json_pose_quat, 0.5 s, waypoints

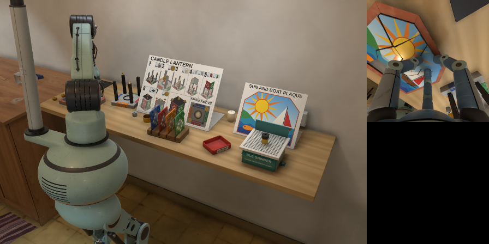R 474 394 43, 0 0 -100, 43 -90 0, 26, tips 0 -20 147, 19 10 147, -19 10 147. Base. Camera -868 -815 848, 78 38 -51, 43 -90 -2
{"arm": {"position": [0.474, 0.394, 0.043], "rotation": [0.002, -0.975, -0.221, -0.001], "gripper": 0.026, "thumb": [0.000, -0.020, 0.147], "index": [0.019, 0.010, 0.147], "middle": [-0.019, 0.010, 0.147]}, "base": [0.000, 0.000, 0.000]}

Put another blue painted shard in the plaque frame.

{"arm": {"position": [0.475, 0.393, 0.041], "gripper": 0.011, "thumb": [0.000, -0.024, 0.146], "index": [0.018, 0.011, 0.145], "middle": [-0.018, 0.011, 0.145]}}
